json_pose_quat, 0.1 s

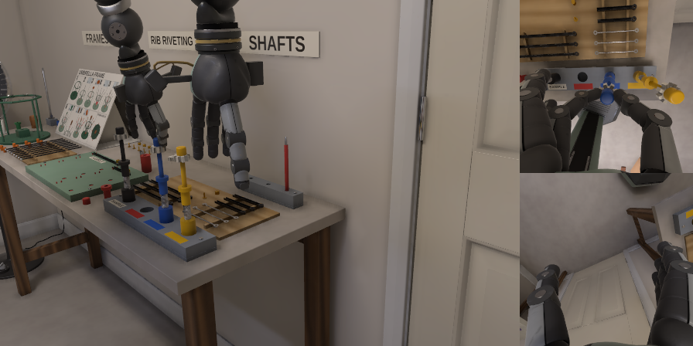R 483 -373 274, 0 0 -100, 0 100 0, 126, tips 0 -75 145, 23 74 147, 0 74 147, -23 74 147. L 441 21 223, 21 12 -97, 28 -96 -6, 14, tips 0 18 144, 23 -78 145, 0 -14 146, -23 -78 144. Base. Camera 325 -989 465, 30 90 -32, 94 -33 -4
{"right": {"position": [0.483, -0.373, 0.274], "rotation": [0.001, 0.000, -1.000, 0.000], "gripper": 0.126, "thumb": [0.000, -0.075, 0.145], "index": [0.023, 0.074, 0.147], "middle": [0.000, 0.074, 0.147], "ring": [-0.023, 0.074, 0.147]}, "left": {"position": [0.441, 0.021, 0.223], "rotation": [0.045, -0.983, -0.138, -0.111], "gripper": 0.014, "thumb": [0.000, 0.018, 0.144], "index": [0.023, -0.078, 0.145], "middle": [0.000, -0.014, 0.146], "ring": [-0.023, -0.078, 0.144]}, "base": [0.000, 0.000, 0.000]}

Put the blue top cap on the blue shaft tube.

{"left": {"gripper": 0.000, "thumb": [0.000, 0.014, 0.143], "index": [0.023, -0.079, 0.145], "middle": [0.000, -0.009, 0.144]}}
